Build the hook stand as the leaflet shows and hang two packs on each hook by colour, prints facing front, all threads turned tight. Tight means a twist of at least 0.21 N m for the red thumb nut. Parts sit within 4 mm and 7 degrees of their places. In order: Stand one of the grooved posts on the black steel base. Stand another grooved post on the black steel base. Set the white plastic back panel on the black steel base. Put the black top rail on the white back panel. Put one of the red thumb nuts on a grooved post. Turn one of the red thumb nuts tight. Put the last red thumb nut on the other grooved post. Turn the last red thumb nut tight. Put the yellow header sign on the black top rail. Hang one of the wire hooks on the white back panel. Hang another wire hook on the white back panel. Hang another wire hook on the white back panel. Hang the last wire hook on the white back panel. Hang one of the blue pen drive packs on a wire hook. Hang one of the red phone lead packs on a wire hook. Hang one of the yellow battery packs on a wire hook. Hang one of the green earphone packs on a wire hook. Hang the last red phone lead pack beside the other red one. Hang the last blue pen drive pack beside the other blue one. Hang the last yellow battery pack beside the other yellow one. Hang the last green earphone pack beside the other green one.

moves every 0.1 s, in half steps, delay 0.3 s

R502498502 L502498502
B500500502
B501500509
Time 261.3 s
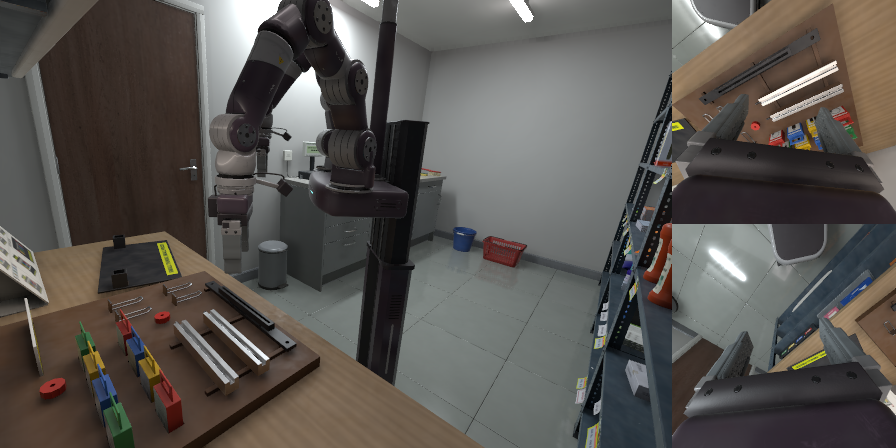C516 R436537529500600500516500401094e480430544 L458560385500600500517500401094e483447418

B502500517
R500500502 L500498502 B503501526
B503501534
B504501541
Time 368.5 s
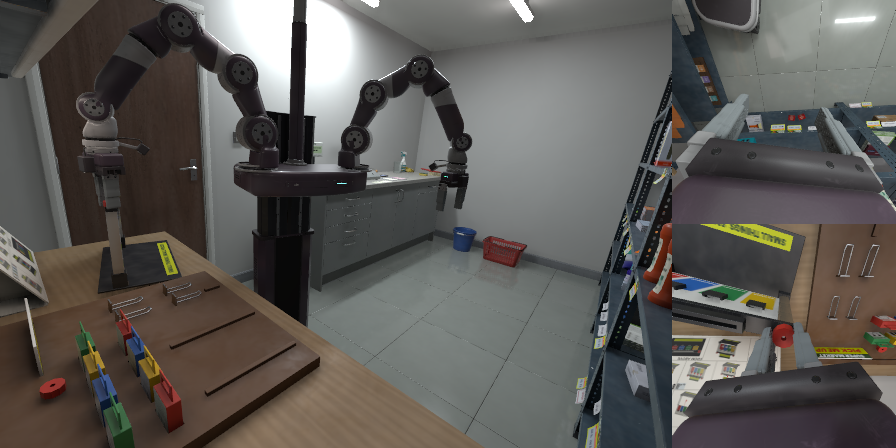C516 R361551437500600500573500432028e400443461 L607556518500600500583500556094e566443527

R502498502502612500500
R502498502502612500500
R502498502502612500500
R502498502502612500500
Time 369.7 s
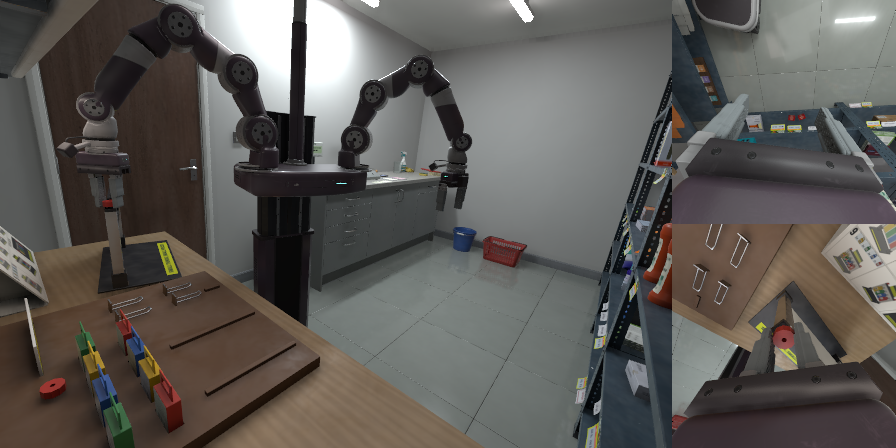C516 R361551437500600500400500497029e400443461 L607555518500600500583500556094e566443527

hold
R500498502500500500514
hold
hold
hold
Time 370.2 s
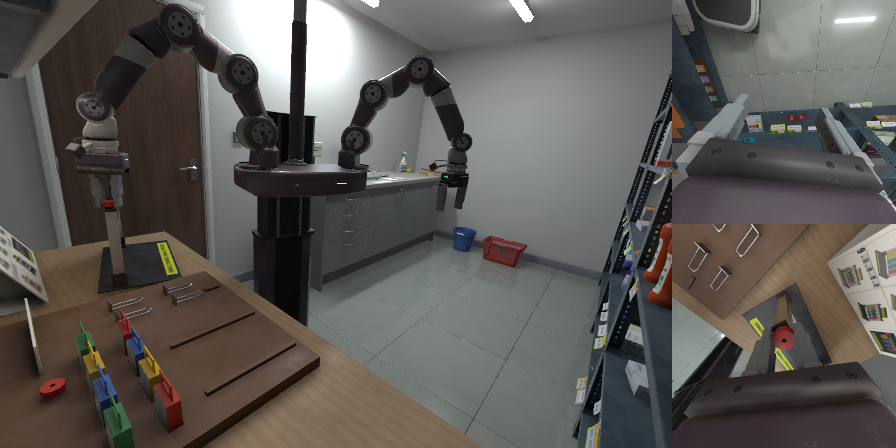C516 R361551437500600500404500472028e400443461 L607556518500600500583500556094e566443527

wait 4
R500500500
hold
hold
R500472502
R502446500500494500500
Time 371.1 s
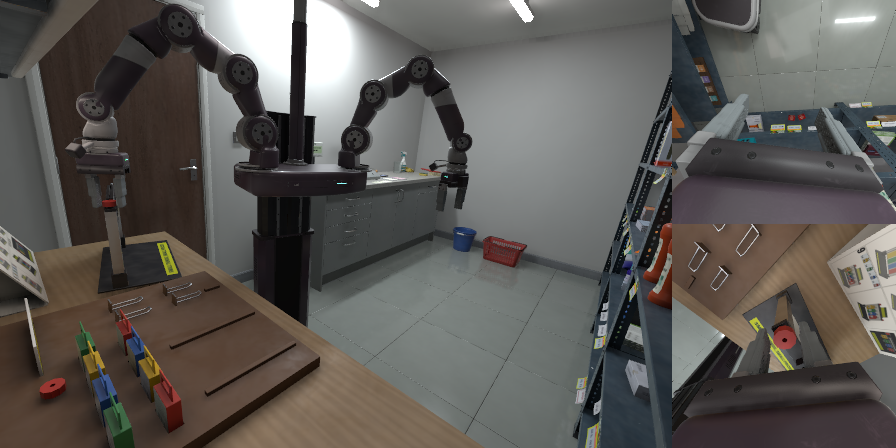C516 R361551437500600500404500472042e400443461 L607556518500600500583500556094e566443527

R511444495500476500500
R522458487500454500500
R532480478500432500500
R537498471500414500500
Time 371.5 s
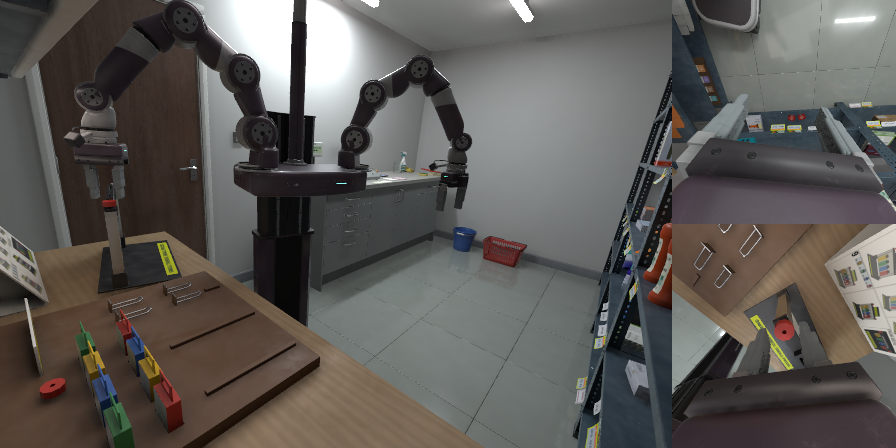C516 R361544437500600500405500468042e403440463 L607555518500600500583500556094e566443527

R538510469502406500500
R538518469502406500500
R539528471500406498500
R539538471500406498500
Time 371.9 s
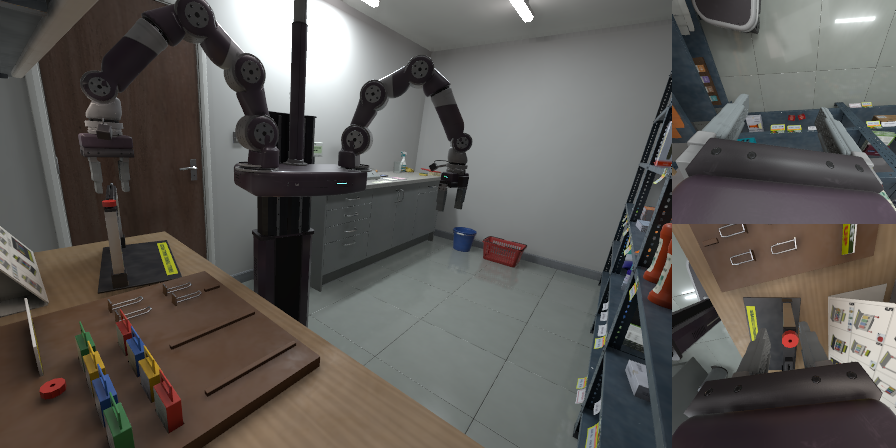C516 R370541431499600500445500417042e409437461 L607556518500600500583500556094e566443527

R539550471500406498500
R538560469500404498500
R536572467500408500500
R534580468498416500500
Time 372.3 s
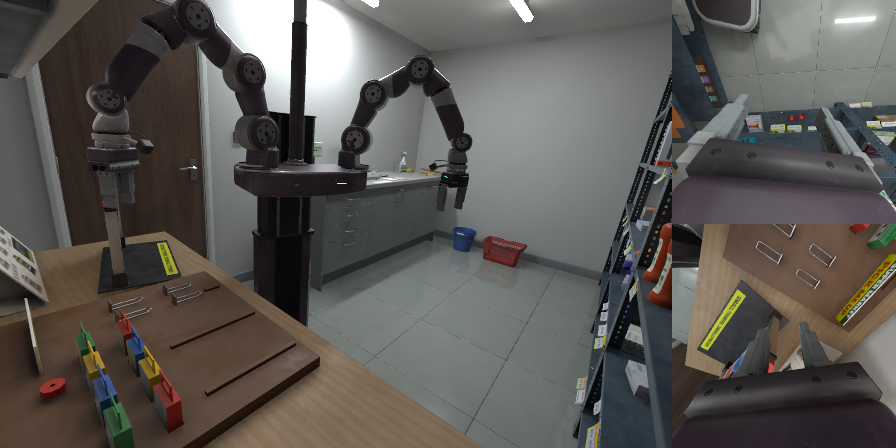C516 R378550424500600500515500401042e410440455 L607556518500600500583500556094e566443527

R527572475498434500500
R517552486498454500500
R509526494498478498500
R504508499500494498500
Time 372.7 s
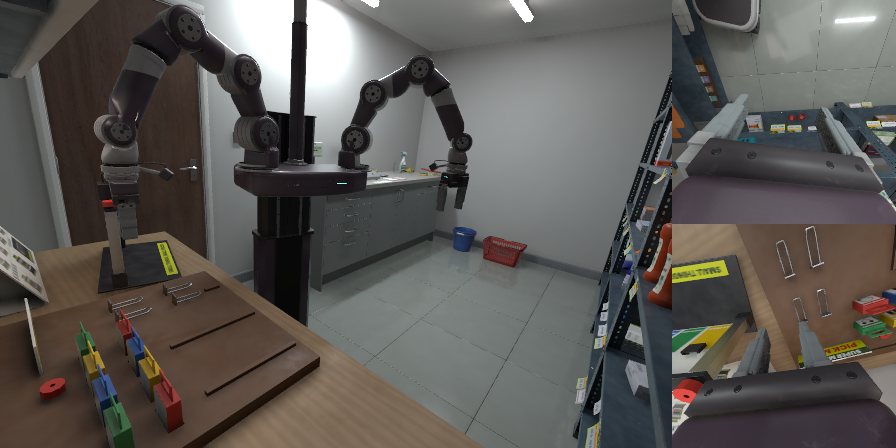C516 R385565418500600501566501425042e408448447 L607556518500600500583500556094e566443527

hold
hold
R498498502 B500499501
B504495510
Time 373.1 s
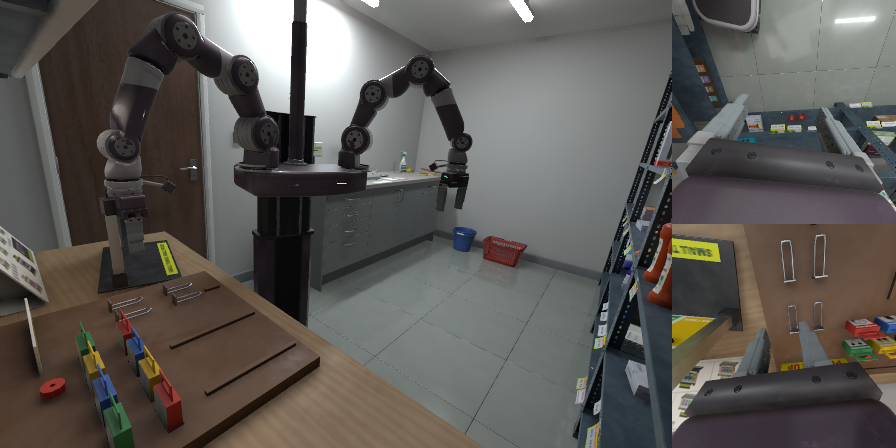C516 R387570416500600501577500437042e407453442 L607556518500600500583500556094e566443527

B511488527
B518480544
B522475554
B523474556
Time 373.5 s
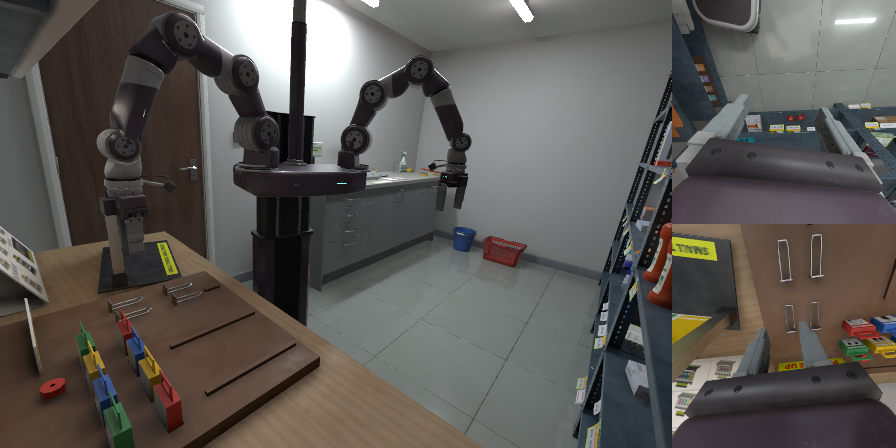C516 R389569413500600500579500438042e408453441 L607556520500600500582500558094e566443527

B521476552
B516482541
R502494508498500500500 B509490523
hold
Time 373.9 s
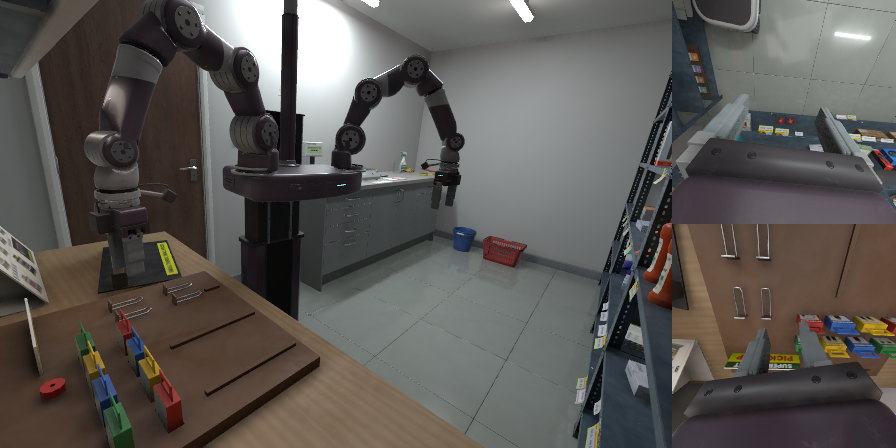C516 R404570386500600501587500452042e418453419 L603555526500600500571500570094e562443528

hold
hold
hold
hold
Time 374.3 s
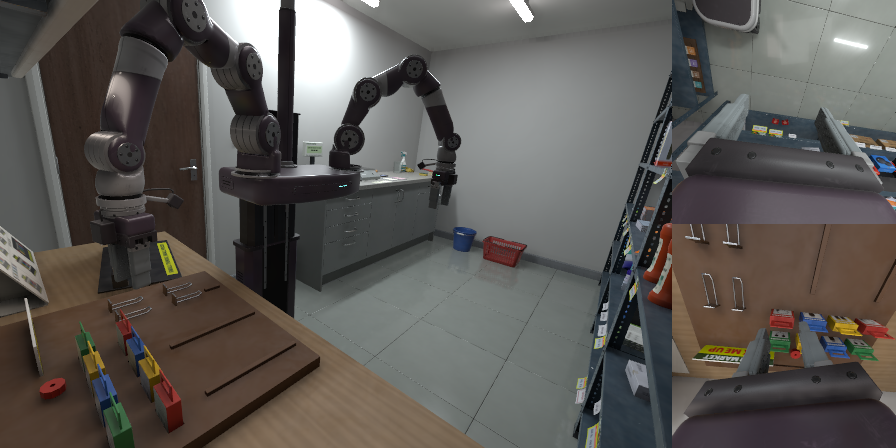C516 R412570378500600500590500457042e425452408 L601556530500600500567500574094e559443529

hold
hold
hold
hold
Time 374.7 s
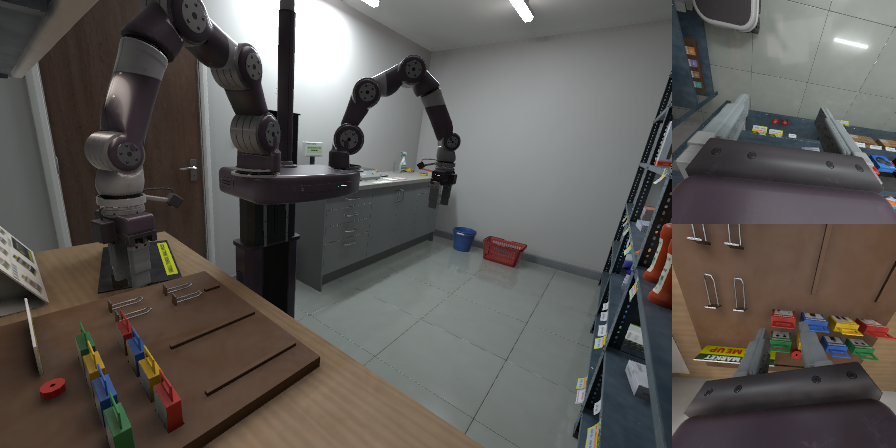C516 R411570377500600500590500457042e425453408 L601556529500600500567500574094e559443529

hold
R489500468493500506500
R476506432487500513500
R468526411483500516500
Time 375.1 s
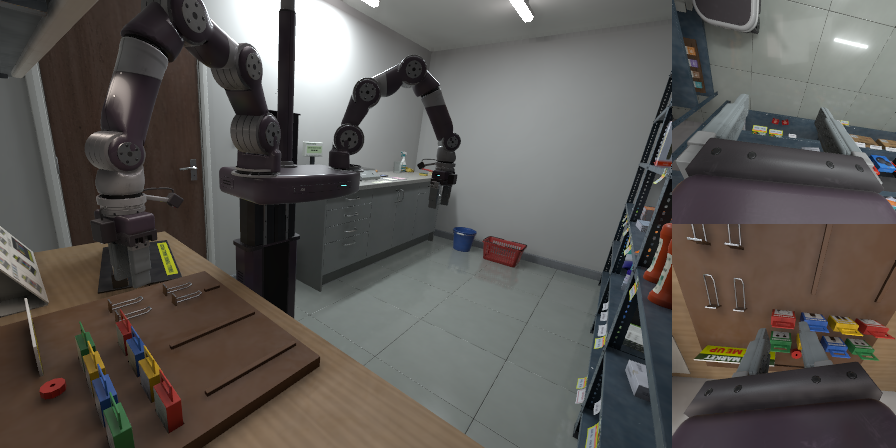C516 R411570378500600500590500457042e425453408 L601556530500600500567500574094e559443529

R465546399483498516500
R462564404495498505500
R463574418508500492500
R468566442513500485500
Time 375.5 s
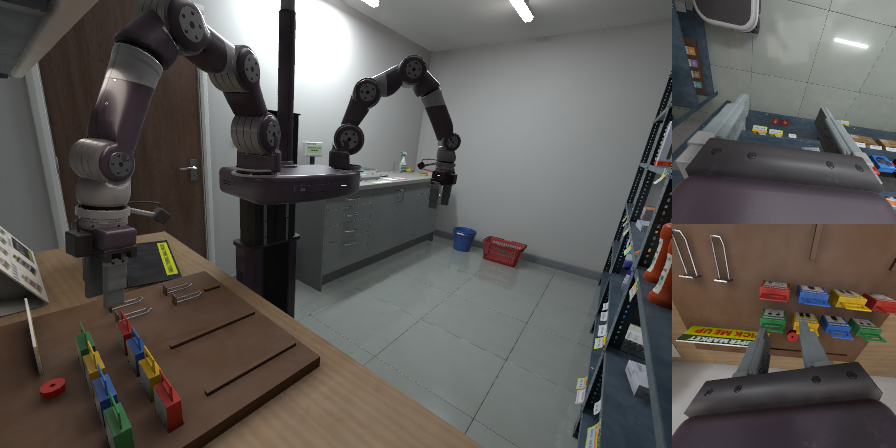C516 R406574362491599491590504457042e425457404 L601556530500600500567500574094e559443529

R477548462513498485500
R490524482508498490500
hold
hold
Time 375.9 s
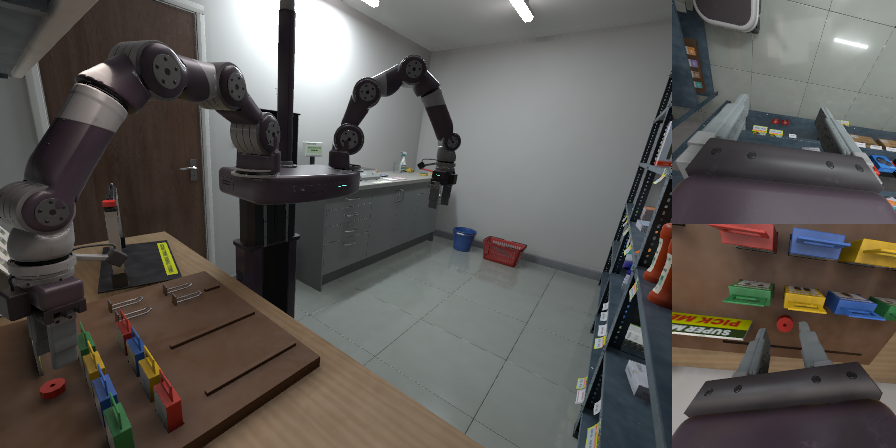C516 R399588346497600498590501457042e420478392 L601555529500600500567500574094e559443529

hold
hold
hold
hold
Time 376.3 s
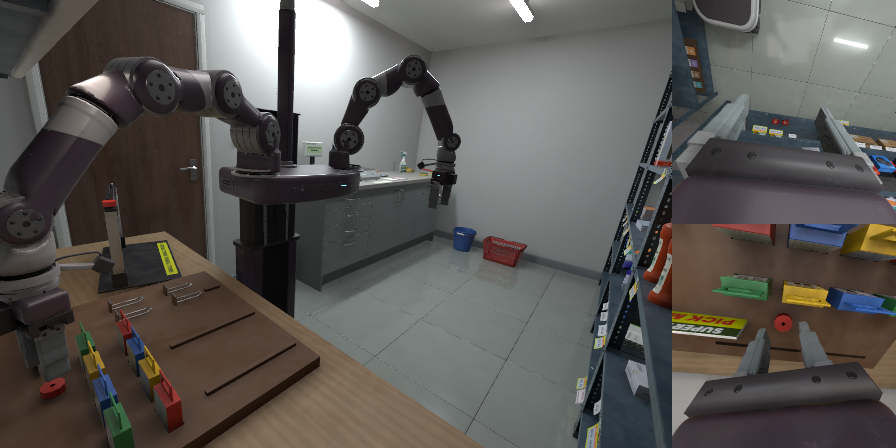C516 R399590344500600500591500458042e418485390 L601556530500600500567500574094e559443529

hold
hold
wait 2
R498516502
R499532504498502500500
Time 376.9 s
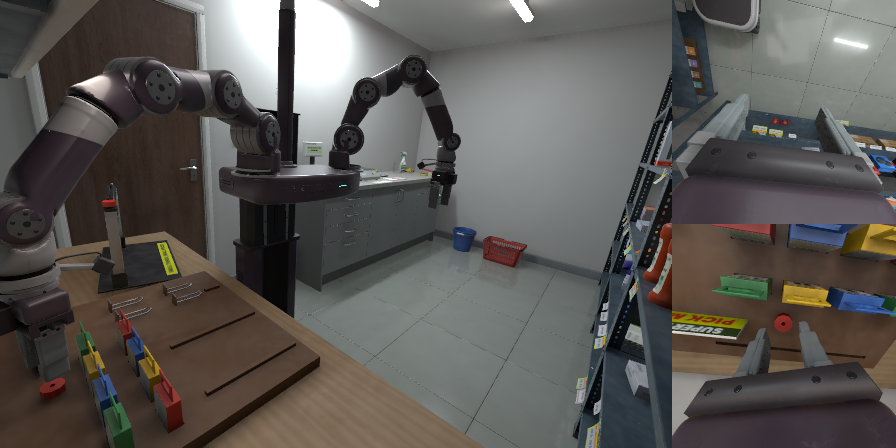C516 R399590344500600500591500458042e418485390 L601556530500600500567500574094e559443529

R499534504
R498532502
R500528502
R500524502
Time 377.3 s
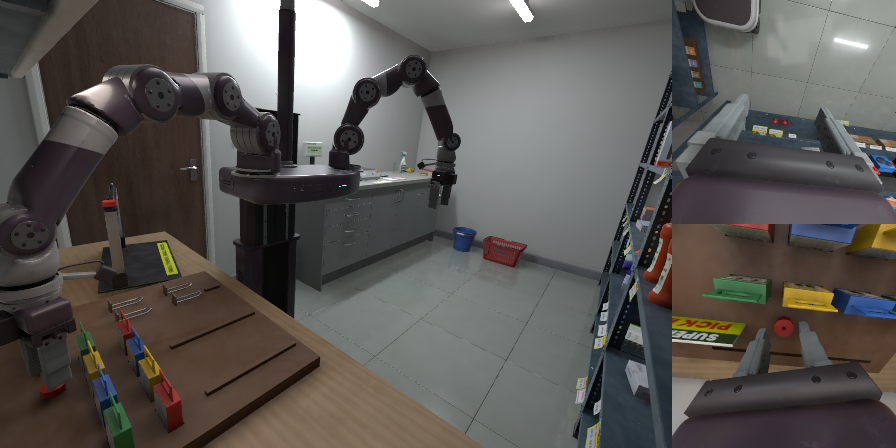C516 R399596345500600500590500457042e417489389 L601556530500600500567500574094e559443529

R500512502
hold
R500498502
R500498502498500500460
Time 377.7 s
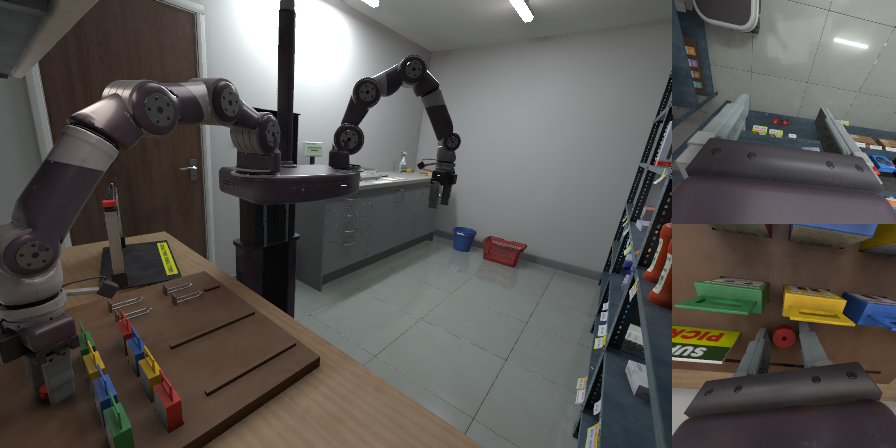C516 R398601344500600500590500457042e417494388 L601556529500600500567500574094e559443529

R498498502500500500460
R498498502500500500463
hold
hold
hold
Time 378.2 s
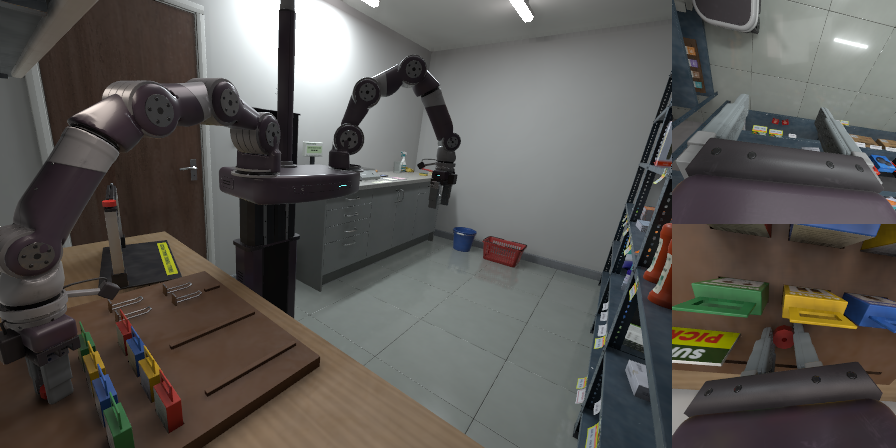C516 R398601344500600499590500457028e417494389 L601556530500600500567500574094e559443529

R500474502
R500450502
R501442504500498500500
R501440506497494505500
R503432512487474517500
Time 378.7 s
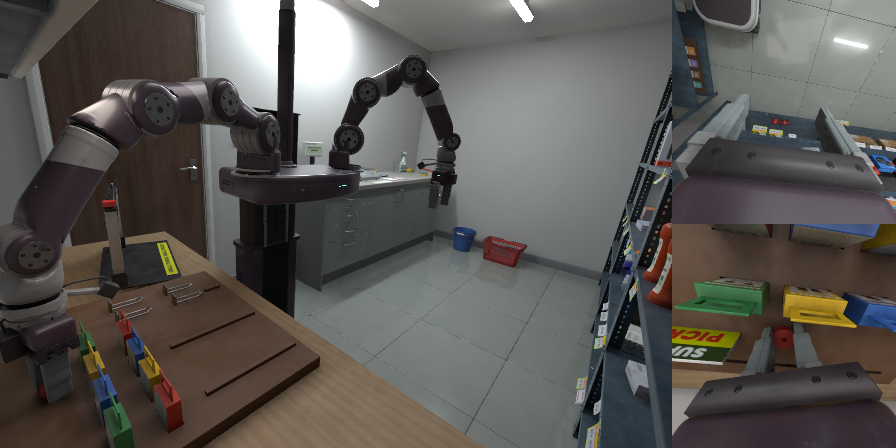C516 R398599344500600499590500457028e417492389 L601556529500600500567500574094e559443529

R505424523481450527500
R508416554489432523500
R507416585502424516500
R501422602510422510500
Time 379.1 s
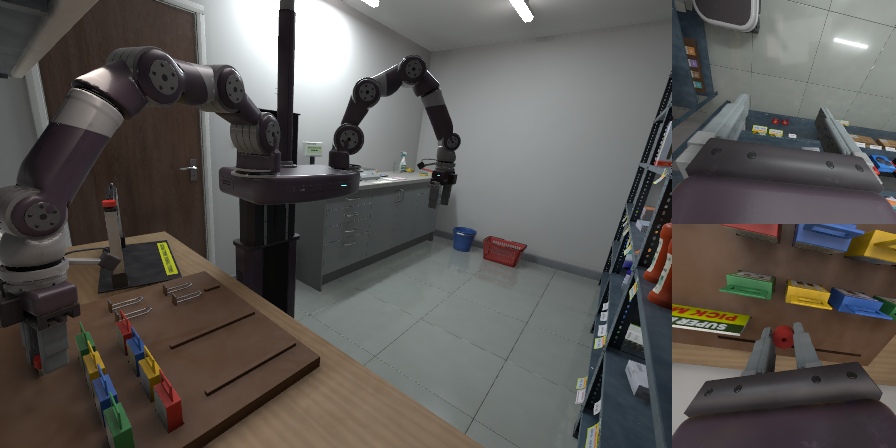C516 R399584346492599491595505471028e421472394 L601555529500600500567500574094e559443529

R494428608517424504500
R490432609522424499500
R488432609522422497500
R487432607520420496500
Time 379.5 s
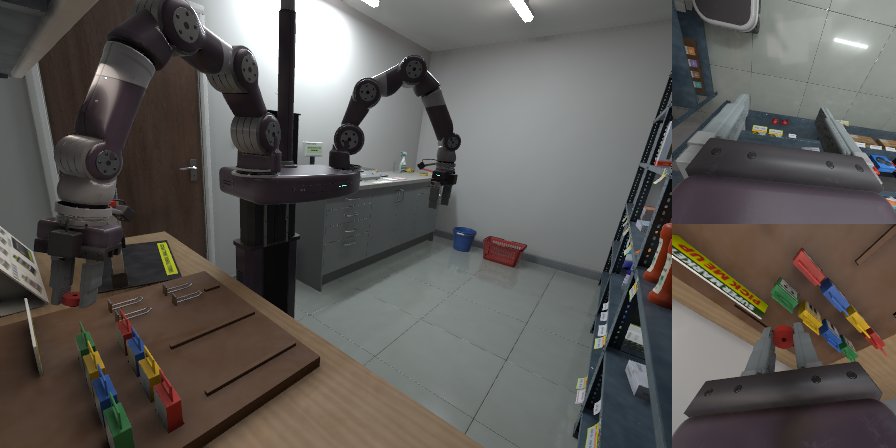C516 R400569362487598484597516520028e423455406 L601556530500600500567500574094e559443529

R483430608518418496500
R479428605516418496500
R477430597513420495500
R479442579509432496500
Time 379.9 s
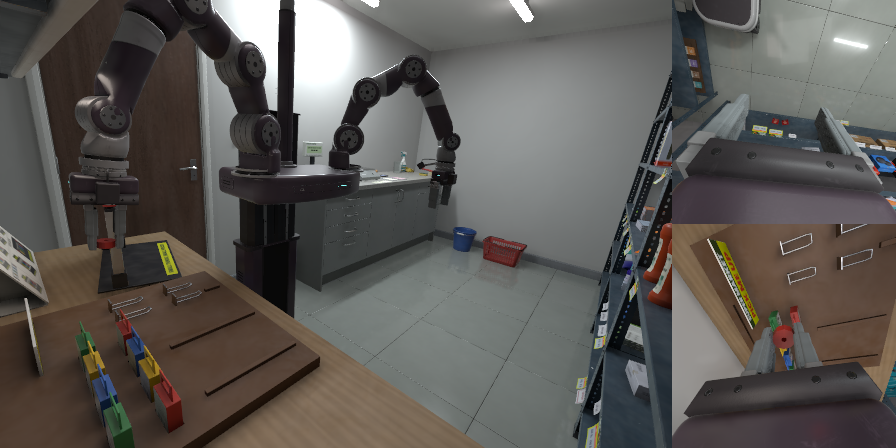C516 R397554385495600492568509572028e422440422 L601556530500600500567500574094e559443529

R483460553506452499500
R490478529504474499500
hold
hold
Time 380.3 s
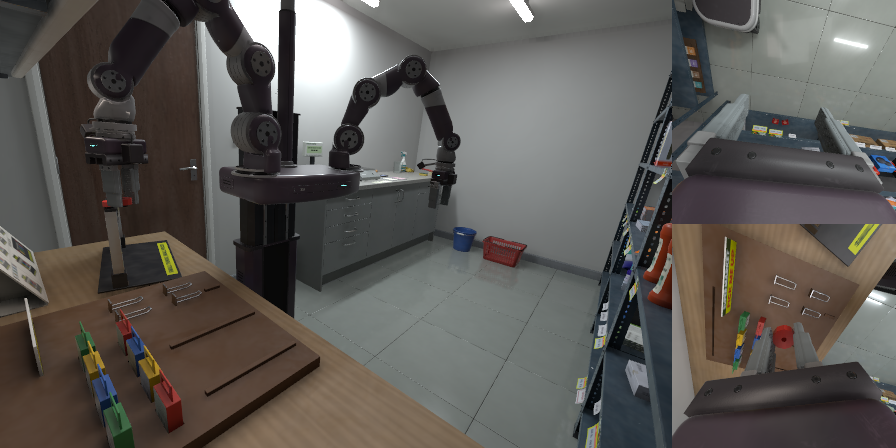C516 R393539406500600498518502598028e426431438 L601556530500600500567500574094e559443529

hold
R500498500
hold
B497500500
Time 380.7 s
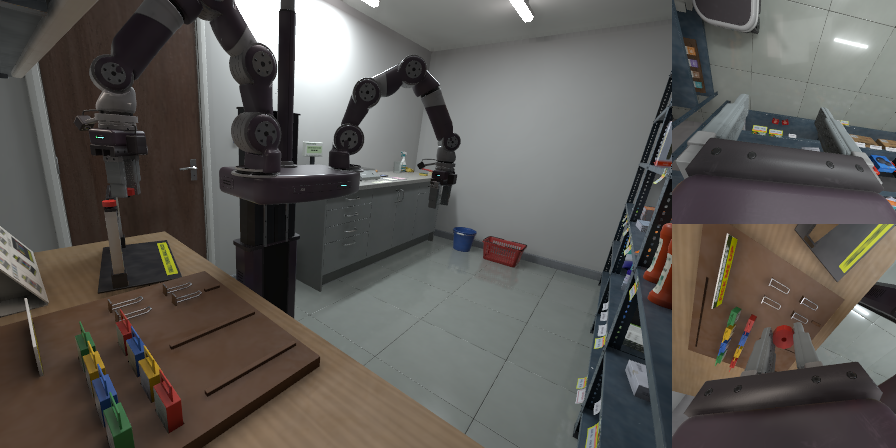C516 R392537410500600500506500600028e427430441 L601556530500600500567500574094e559443529

B487500500
B474501501
B461502501
B451502501
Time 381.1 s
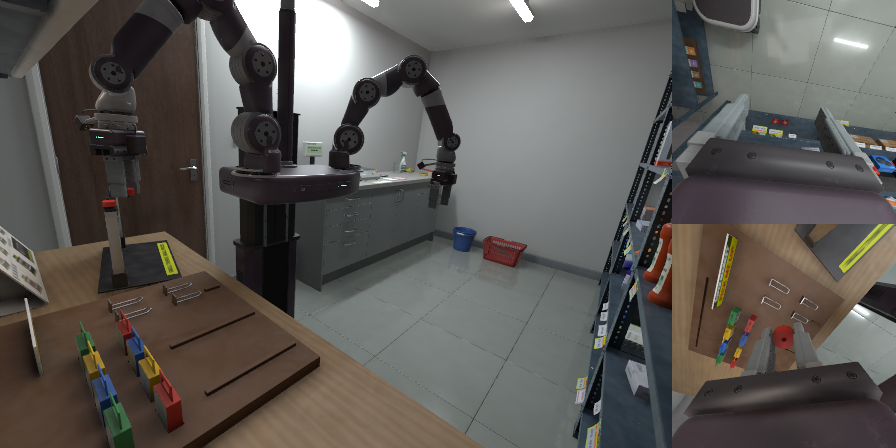C516 R392537410500600500506500600028e425430442 L601556530500600500567500574094e558443530

B444502501
B442502501
B443502501
B447502501
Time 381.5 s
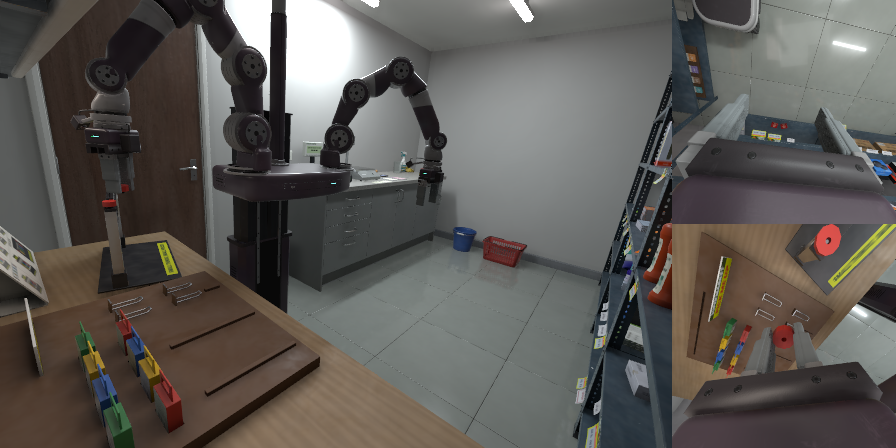C516 R378537423500600500506500600028e411430457 L587555544500600500567500574094e543443545

B455502501
B467502501
B480501500
B491500500
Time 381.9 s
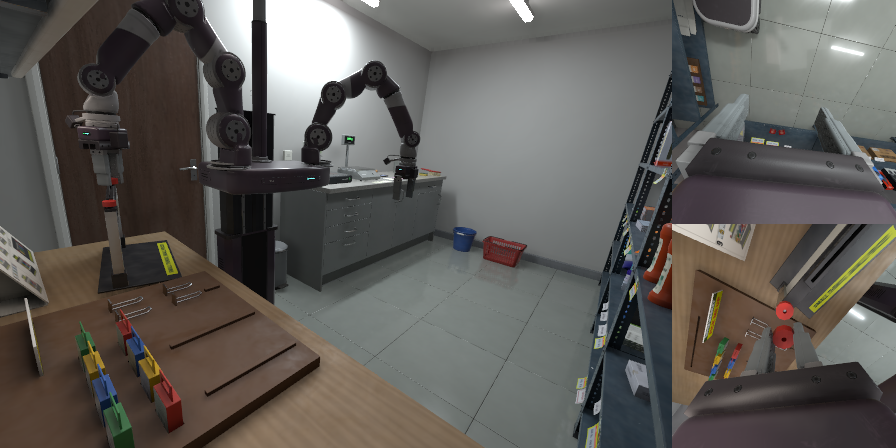C516 R361537440501600500506500600028e395430473 L569555562500600500567500575094e526443561

B490500500
B479499500
B466498500
B455497500
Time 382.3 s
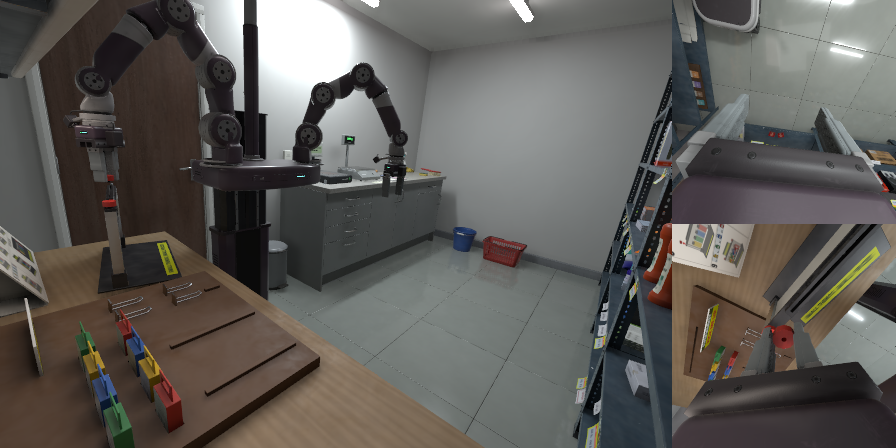C516 R355537446501600499506501600028e391430476 L564555568500600500566500575094e523443565

B446497500
B442497500
B442497500
B447497500
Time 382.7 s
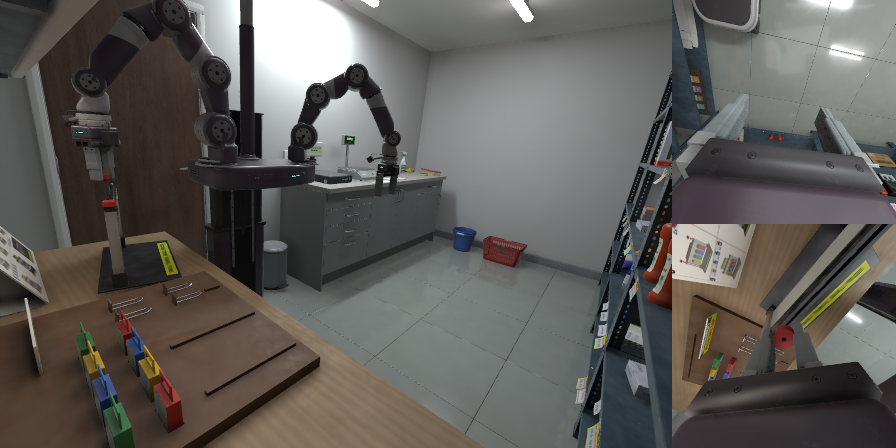C516 R343537456500600500506500600028e375430489 L551556577500600500567500575094e506443578

B453498500
B461498500
B474499500
B487499500
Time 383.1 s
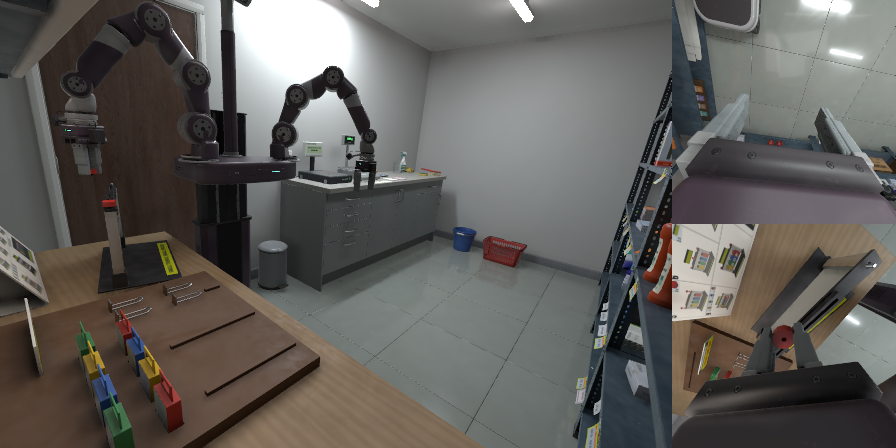C516 R323537472501600500506500600028e357430504 L532555593500600500567500575094e488443593

hold
hold
hold
hold
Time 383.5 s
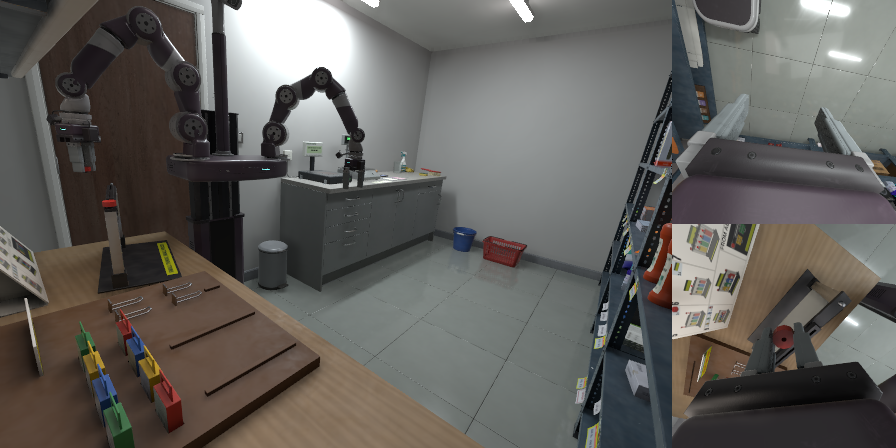C516 R315537478501600499506501600028e351430509 L524555600500600500566500575094e483443598

R493500506500500500500
hold
hold
hold
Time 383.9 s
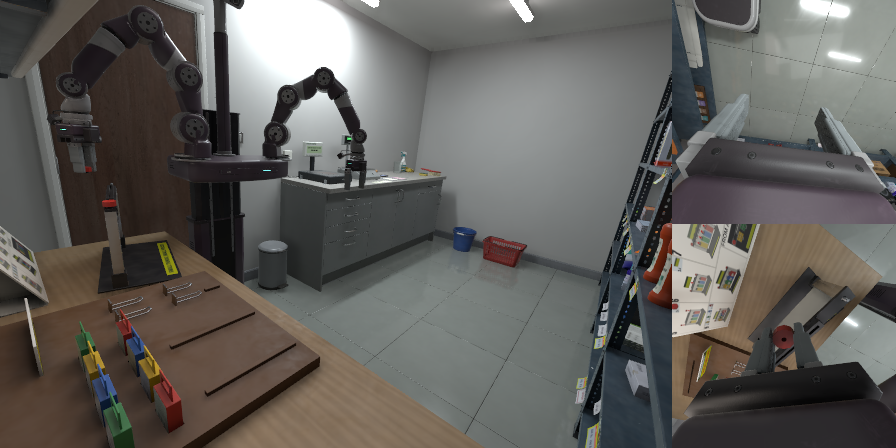C516 R317537477500600500506500600028e351430509 L525556598500600500567500575094e483443598

R501502522
R499504549500498500500
R496504573500496500500
R495506587
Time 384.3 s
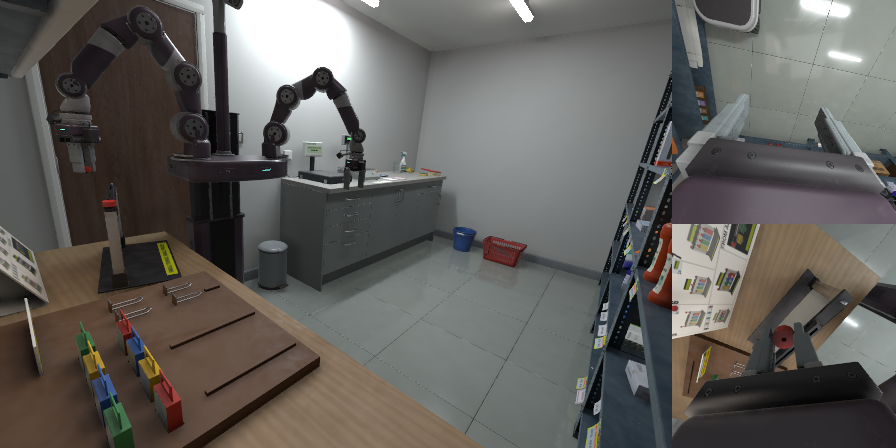C516 R316537477500600500505500600028e351430508 L525556599500600500567500575094e483443598

R498510589502496500500
R498512580502496500500
R497522552
R499530523
